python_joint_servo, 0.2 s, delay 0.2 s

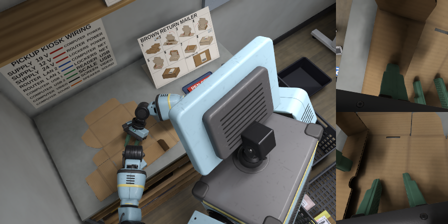R joints 71 7 -66 47 93 -56 112, 570 33 818, 2 69 -72, 100 -3 0, 39. L joints 66 22 -69 91 47 -86 -46, 492 87 829, 17 -6 -98, 94 -28 18, 0. Torso joints 483. Base. Camera 67 326 2134, 30 -37 -88, -84 -53 -6
right.servo_j([1.234, 0.127, -1.152, 0.827, 1.624, -0.983, 1.954])
right.gripper.move(0.039)
left.servo_j([1.156, 0.392, -1.196, 1.583, 0.826, -1.502, -0.811])
left.gripper.move(0.000)
torso.move(0.483)
base.move(0.000, 0.000, 0.000)

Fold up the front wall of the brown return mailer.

right.servo_j([1.234, 0.121, -1.158, 0.817, 1.616, -0.980, 1.953])
right.gripper.move(0.040)
left.servo_j([1.204, 0.406, -1.168, 1.598, 0.890, -1.577, -0.838])
left.gripper.move(0.036)
